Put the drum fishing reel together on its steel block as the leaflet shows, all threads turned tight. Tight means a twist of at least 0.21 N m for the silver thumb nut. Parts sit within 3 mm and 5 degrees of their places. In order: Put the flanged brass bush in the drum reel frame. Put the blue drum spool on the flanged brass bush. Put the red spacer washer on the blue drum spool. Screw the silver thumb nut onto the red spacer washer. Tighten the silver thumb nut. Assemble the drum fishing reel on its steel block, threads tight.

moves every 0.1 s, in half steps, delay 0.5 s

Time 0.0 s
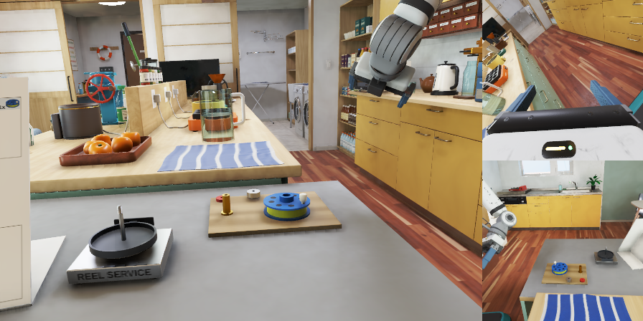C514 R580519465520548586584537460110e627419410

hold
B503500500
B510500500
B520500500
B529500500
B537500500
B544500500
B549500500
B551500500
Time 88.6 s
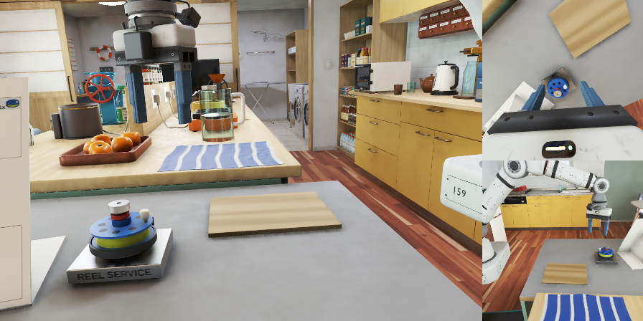C514 R468520378500600500591500458070e558437389

hold
hold
hold
hold
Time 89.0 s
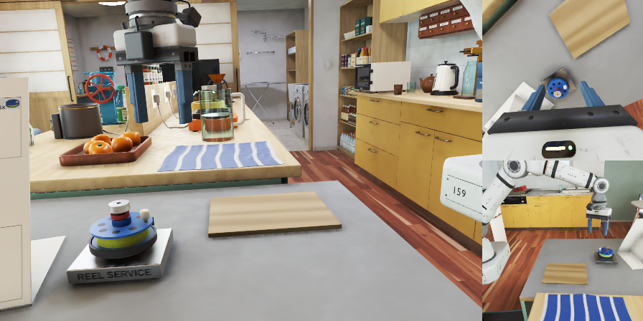C514 R468520378500600500591500458070e557437389

hold
hold
hold
hold
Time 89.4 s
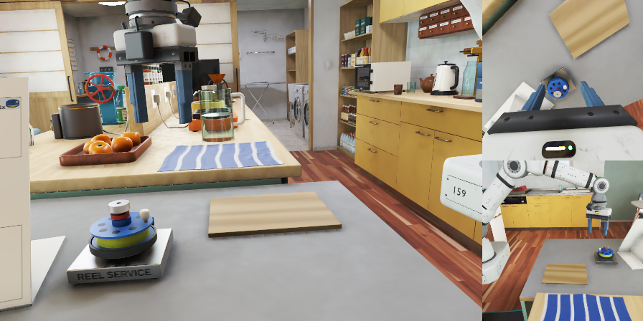C514 R468520378500600500591500458070e557437389

done
